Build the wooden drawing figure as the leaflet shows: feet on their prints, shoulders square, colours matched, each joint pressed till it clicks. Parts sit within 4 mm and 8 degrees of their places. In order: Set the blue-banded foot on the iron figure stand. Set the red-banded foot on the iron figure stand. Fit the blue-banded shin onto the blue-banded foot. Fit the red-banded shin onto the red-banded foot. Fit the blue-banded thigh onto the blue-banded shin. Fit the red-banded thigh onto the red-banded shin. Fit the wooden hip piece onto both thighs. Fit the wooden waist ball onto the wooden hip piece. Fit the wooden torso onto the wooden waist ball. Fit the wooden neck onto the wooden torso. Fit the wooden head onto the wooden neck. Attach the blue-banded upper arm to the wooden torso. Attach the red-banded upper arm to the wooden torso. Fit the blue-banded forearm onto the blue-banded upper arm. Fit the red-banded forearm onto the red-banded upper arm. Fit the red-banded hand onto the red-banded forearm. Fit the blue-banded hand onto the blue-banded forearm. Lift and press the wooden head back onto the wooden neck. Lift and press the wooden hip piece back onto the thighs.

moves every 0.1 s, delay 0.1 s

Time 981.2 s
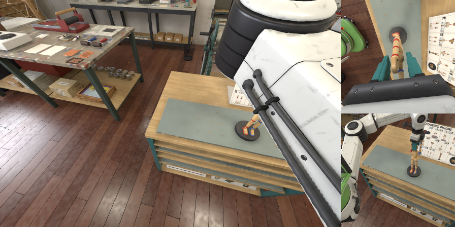C552 R608570332499600501523500597042e534519296

R500502499
hold
hold
R500500500
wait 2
R500500500
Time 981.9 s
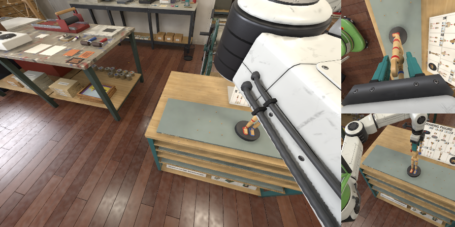C552 R608571332499600501523500597042e534520296

R500500501
hold
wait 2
R500499500500500499460
R500499500500500499460
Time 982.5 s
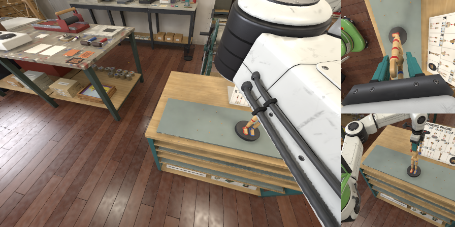C552 R608571332499600501523500597042e534520296

R500500499500500500460
hold
R500500500500500500463
hold
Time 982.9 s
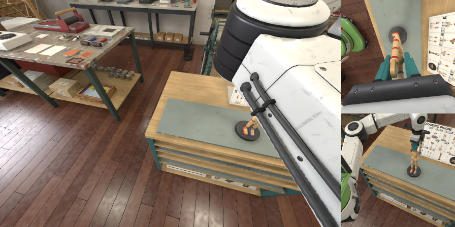C552 R608571332500600501523499597026e534520296

hold
hold
R500498500
R500496500
R500493499
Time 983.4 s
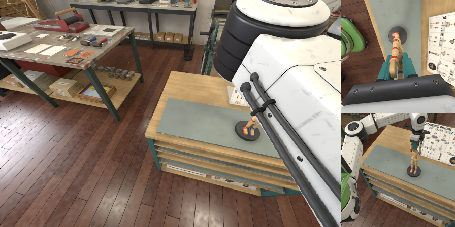C552 R608571332500600500523500597025e534520296

R500490499
R500489500
R501490500
R501493500
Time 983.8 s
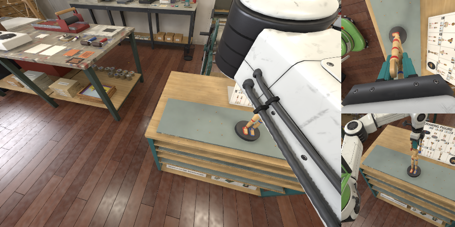C552 R608567332500600500523500597025e534518296

hold
hold
hold
R500503499
R500506499
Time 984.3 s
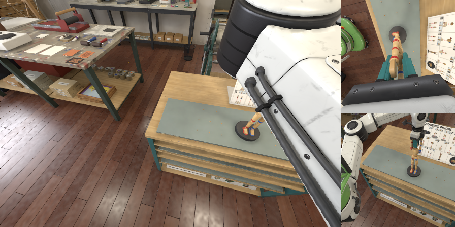C552 R608567332500600501523499597025e534518296

R500507500e499502500
R500506500
R500505500
R500505500
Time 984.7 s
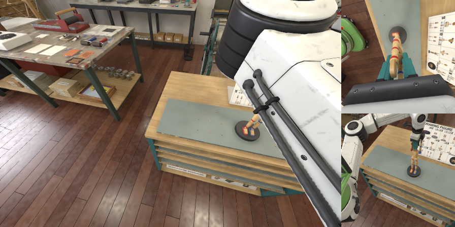C552 R608570332500600501523499597025e534519296

hold
hold
hold
R499501499
R499503500
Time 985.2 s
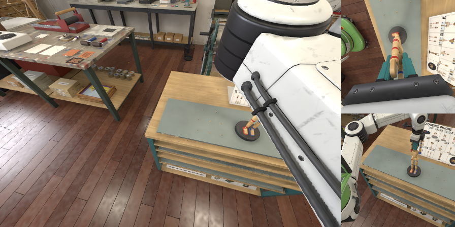C552 R608570332500600501523499597025e534520296

R499505500
R500505500
hold
hold
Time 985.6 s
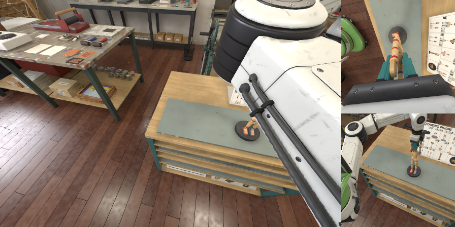C552 R608571332500600501523499597025e534520296

R500501499
R499497499
hold
hold
hold
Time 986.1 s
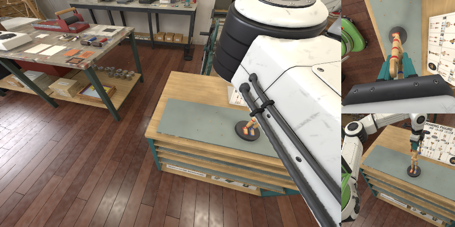C552 R607571332500600501523499597025e533520296

R501494500
R501489500
R501485500e502490499
R500483500e503487499
R500482500
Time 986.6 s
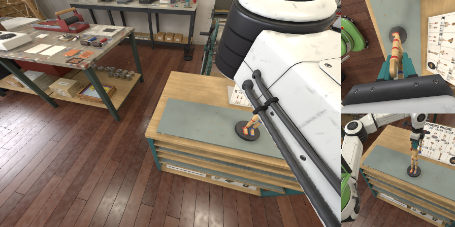C552 R608566332500600500523500597025e534517296

R500483499
R501488499
hold
R500504500
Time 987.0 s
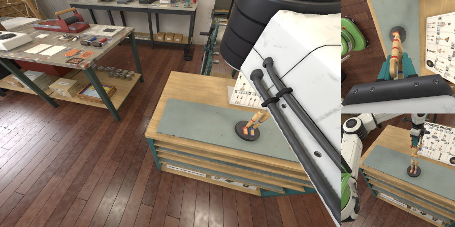C552 R608561332500600501523499597025e535514296

R499511500
R500515500
R500516500
R500514500
